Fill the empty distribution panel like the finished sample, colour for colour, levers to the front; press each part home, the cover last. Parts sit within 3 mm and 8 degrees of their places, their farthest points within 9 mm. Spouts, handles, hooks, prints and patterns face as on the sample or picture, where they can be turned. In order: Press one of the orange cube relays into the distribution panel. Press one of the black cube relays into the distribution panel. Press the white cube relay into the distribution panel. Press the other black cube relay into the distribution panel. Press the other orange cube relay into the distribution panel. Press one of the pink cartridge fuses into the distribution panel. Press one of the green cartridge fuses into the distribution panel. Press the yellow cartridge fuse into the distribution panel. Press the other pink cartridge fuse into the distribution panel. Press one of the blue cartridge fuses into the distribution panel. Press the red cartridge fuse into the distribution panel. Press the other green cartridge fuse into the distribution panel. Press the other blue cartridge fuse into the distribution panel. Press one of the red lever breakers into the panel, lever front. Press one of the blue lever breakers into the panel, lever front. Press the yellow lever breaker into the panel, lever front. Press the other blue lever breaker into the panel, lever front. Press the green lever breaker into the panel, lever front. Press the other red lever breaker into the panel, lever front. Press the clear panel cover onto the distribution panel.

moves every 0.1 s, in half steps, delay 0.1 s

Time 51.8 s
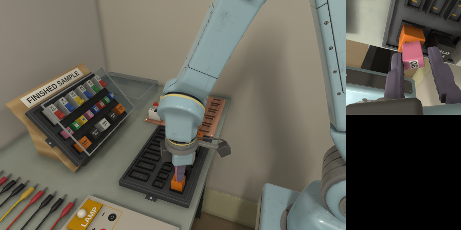C535 R509607335501600500484500599027e544482328

R498500501500500500485
hold
hold
hold
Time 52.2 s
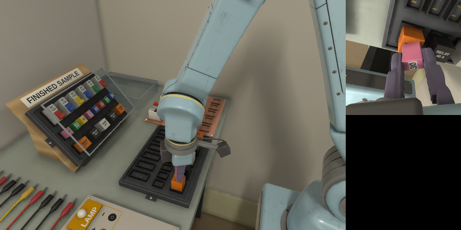C535 R508607335501600500484500599021e544483328

hold
hold
hold
hold
R500486500
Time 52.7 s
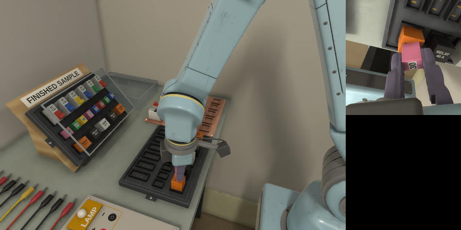C535 R508607335501600500484500599020e544483328

R500472500500504500500
R497470502500522500500
R488478503500544500500
R483492504500560500500
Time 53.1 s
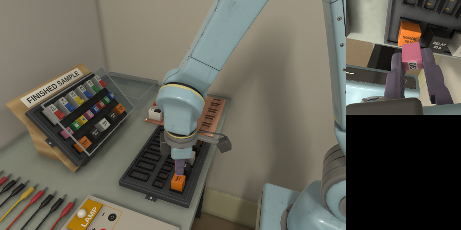C535 R507601336501600500500500600020e548480325

R483504507500570500500
R481510508500574500500
R480508506500572500500
R480508506501572502500
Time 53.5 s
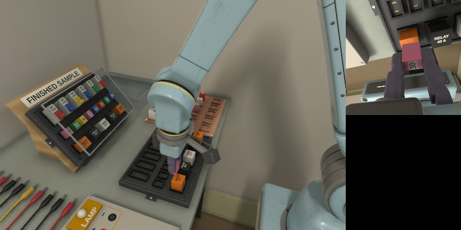C535 R503603337501600500551500586020e544482323

R480510506501574502500
R480510506500574500500
R480508506500574500500
R483510507500572500500
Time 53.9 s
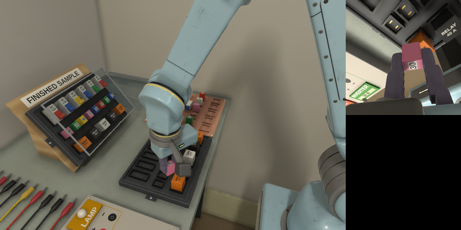C535 R499605339500600500589499546020e538484321

R483508507500572500500
R480508506500574500500
R482510505500570500500
R485512506500562500500
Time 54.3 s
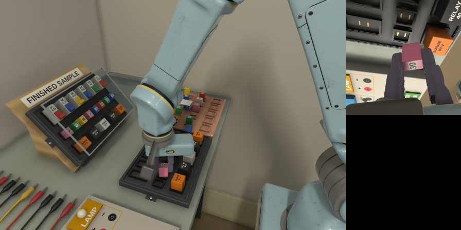C535 R495607340501600501600499493020e532486317

R487514506500552500500
R491518504500534500500
R496522501500518500500
R500516500
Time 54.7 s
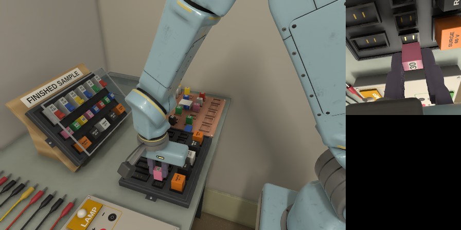C535 R493611341501600501594499466020e527489316

hold
R500500500
hold
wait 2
R498504501
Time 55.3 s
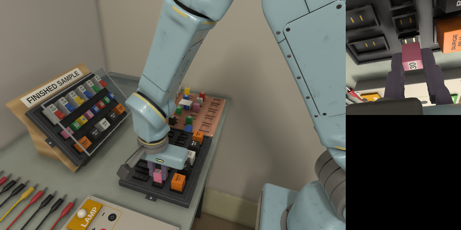C535 R493611341501600501594499465020e527490316

R498508501499502503500
R498510501
R500512500500500500500
R499516498
